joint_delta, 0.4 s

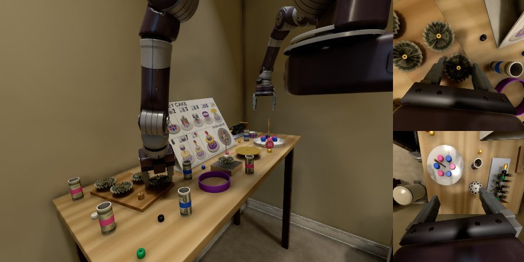R joints 43 54 11 78 12 49 29, 405 -463 987, -3 24 -97, 99 16 0, 94. L joints 21 51 52 67 110 21 22, 474 266 836, 38 -21 -90, -48 -88 1, 64. Torso joints 842. Base. Camera 26 567 1097, 65 -73 -21, -76 -65 -7

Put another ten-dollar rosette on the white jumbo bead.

L507442446598399506544498 B500500500
